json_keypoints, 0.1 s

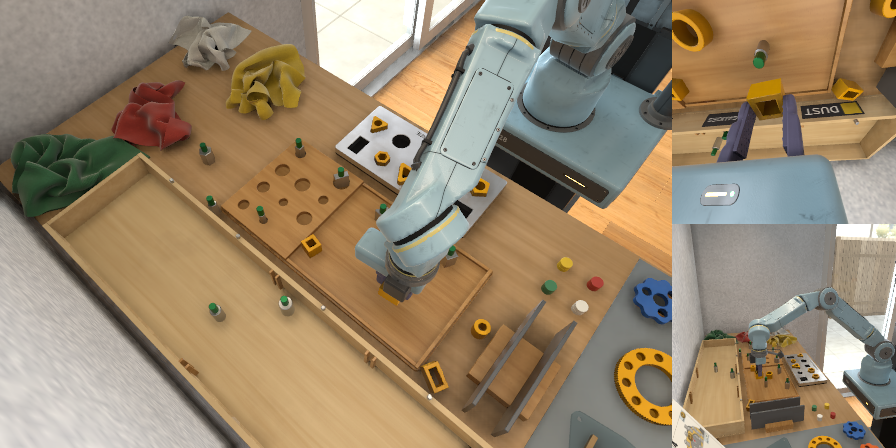R 678 47 101, 1 1 -100, -13 99 1, 33. Base. Camera 918 157 737, -35 -36 -87, -68 73 -3
{"arm": {"points": [676.8, 46.2, 220.5, 681.4, 21.0, 100.4, 674.7, 73.3, 100.7]}, "base": [0.0, 0.0, 0.000]}

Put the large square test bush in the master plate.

{"arm": {"points": [634.6, 43.0, 224.2, 636.3, 33.4, 104.2, 634.1, 54.2, 104.3]}, "base": [0.0, 0.2, 0.000]}
